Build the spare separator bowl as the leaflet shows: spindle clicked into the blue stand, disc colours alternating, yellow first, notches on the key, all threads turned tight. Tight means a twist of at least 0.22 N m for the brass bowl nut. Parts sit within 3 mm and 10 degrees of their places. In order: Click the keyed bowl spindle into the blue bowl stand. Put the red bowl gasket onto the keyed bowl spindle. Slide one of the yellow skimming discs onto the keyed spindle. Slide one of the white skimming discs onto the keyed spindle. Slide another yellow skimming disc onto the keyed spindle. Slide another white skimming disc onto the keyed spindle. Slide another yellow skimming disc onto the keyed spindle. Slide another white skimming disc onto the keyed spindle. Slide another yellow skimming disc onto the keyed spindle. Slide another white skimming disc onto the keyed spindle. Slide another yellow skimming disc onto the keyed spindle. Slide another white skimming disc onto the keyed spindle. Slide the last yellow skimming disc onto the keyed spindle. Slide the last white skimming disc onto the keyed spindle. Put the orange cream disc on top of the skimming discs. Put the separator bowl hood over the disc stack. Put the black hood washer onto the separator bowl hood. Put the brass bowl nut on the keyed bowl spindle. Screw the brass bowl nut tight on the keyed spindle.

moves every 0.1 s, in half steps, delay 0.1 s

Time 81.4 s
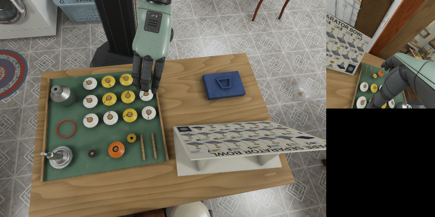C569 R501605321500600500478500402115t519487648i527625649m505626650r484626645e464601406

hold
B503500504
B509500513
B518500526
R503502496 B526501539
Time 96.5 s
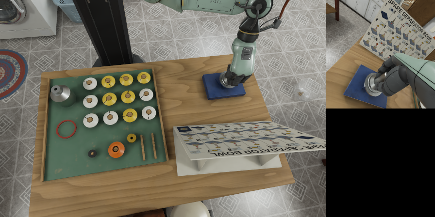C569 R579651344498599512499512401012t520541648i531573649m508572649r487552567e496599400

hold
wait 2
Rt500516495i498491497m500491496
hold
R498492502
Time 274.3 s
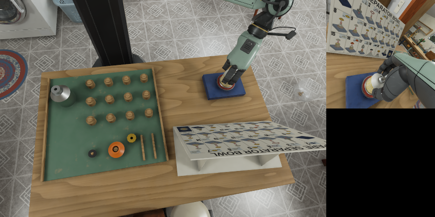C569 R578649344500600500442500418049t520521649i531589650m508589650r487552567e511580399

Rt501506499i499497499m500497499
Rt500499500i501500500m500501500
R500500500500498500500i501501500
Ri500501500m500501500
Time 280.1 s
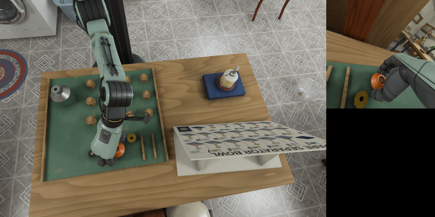C569 R465667271500600500457500410054t520518649i531591650m508591651r487548580e445617381

Rt501515498i499494499m500494498r500500496
Rt501515497
Rt501517497i499492498m500491498r500500496
Ri499491499
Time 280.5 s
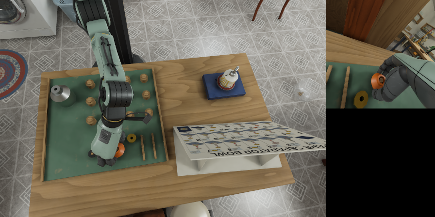C569 R465667271500600500457500410052t520520649i531590650m508591650r487548576e445617381

Rr500500497
Rr500501497
hold
Rt501516498r500501497
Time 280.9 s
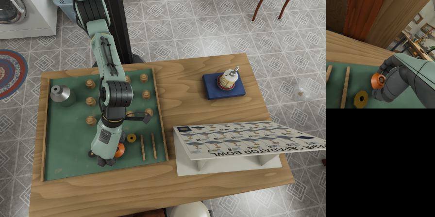C569 R465667271500600500457500410051t520520648i531590650m508591650r487549572e445617381

R500496500
R500488500r500501497
R500468500
R504452503
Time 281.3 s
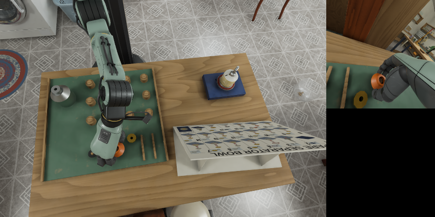C569 R465665271500600500457500410051t519520649i531589650m508591650r487550569e445617381

R517454511r499502499
R535464524
R555472537500498500500
R572476546
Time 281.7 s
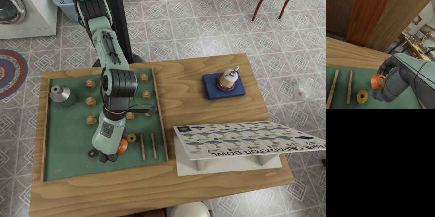C569 R470656275500600499457500410051t519520649i531589650m508591650r486552567e446617382

R583476554502496500500
R588474557
R590472557502498500500
R590472557500498500500
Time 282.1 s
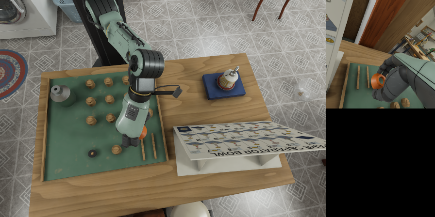C569 R486651285500600500459500409051t519520649i531589650m508591650r486552567e452618386

R588472557502496500500
R588472557502496500500
R590472557
R590474557502498498500
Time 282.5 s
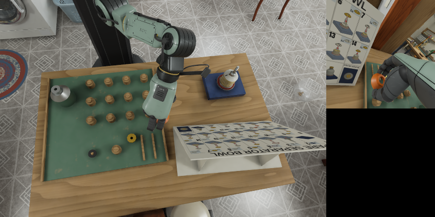C569 R508644299499600499461499408051t519520649i531589650m508591650r486552567e461617389

R588472557502496498500
R588472559
R588472559500496500500
R588474557
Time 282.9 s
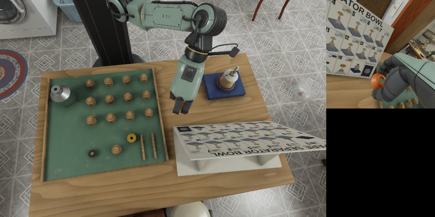C569 R528638312500600500462500407051t519520649i531589650m508591650r486552567e471613391

R588474557
R588472557502496498500
R586472556
R586472558
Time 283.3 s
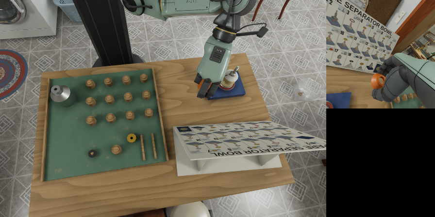C569 R547632324500600500465500406051t519520649i531589650m508591650r486552567e483607394

R588476559500498500500
R588482557500496500500
R583490554
R573498548500496498500
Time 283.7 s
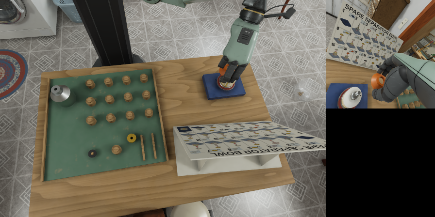C569 R567628337499600500466499406051t519520649i531589650m508591650r486552567e496598398

R555512537
R537526524
R517544511
R506556503
